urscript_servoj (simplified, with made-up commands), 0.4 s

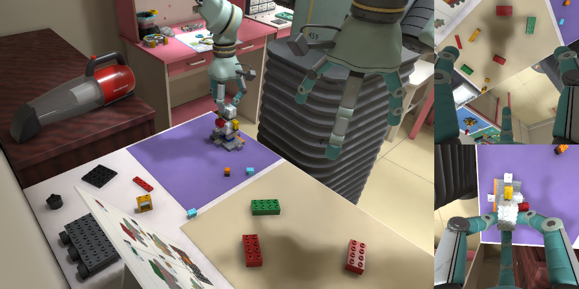R joints 110 26 -117 124 -105 71 -87, 386 -76 114, 0 9 -100, 94 -33 -3, 20, tips 0 -20 145, 17 11 145, -12 7 144. L joints 122 53 -100 96 -116 129 -93, 471 324 321, 0 0 -100, 0 -100 0, 142, tips 0 82 147, 71 -41 147, -71 -41 147. Torso joints 299. Base. Camera 860 542 577, -47 -64 -61, -82 57 2
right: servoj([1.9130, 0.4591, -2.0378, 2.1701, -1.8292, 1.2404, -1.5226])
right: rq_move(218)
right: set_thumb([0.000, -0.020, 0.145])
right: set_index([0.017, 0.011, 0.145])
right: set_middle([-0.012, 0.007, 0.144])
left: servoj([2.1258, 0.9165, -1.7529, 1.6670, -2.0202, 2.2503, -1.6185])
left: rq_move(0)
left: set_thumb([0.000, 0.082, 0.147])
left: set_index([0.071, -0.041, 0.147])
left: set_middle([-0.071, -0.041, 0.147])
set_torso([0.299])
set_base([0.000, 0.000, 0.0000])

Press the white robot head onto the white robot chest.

right: servoj([1.8975, 0.4594, -2.0457, 2.1715, -1.8520, 1.2268, -1.5157])
right: rq_move(246)
right: set_thumb([0.001, -0.002, 0.136])
right: set_index([0.000, -0.010, 0.131])
right: set_middle([-0.010, 0.006, 0.143])
left: servoj([2.1249, 0.9155, -1.7534, 1.6650, -2.0203, 2.2498, -1.6195])
set_base([0.000, 0.000, 0.0002])
